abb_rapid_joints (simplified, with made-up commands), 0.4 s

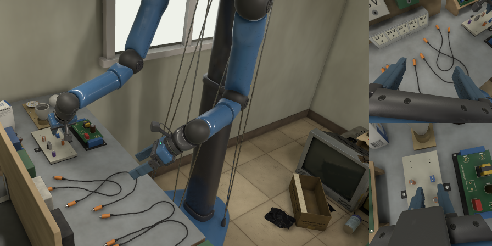R joints -13 22 63 -33 -97 108, 539 -235 78, -6 -56 -82, -100 10 1, 29. L joints 19 -11 113 43 -75 110, 481 198 170, 59 -49 -64, -72 -68 -13, 94. Torso joints 832. Base. Camera 1019 887 901, -61 -58 -54, -73 67 11
T_ROB_R: MoveAbsJ [-12.7,22.0,63.5,-32.7,-96.7,107.5], v10, fine, tool0;
T_ROB_R: g_MoveTo 29.0;
T_ROB_L: MoveAbsJ [18.9,-11.0,113.0,42.8,-75.4,110.0], v10, fine, tool0;
T_ROB_L: g_MoveTo 94.0;
Set_torso [832.4];
Set_base [0.0,0.0,0.0];

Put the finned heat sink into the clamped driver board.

T_ROB_R: MoveAbsJ [-11.0,32.0,45.5,-28.7,-87.2,110.1], v200, fine, tool0;
T_ROB_L: MoveAbsJ [18.9,-11.1,113.1,42.9,-75.4,110.0], v10, fine, tool0;
Set_base [-0.1,0.0,0.0];
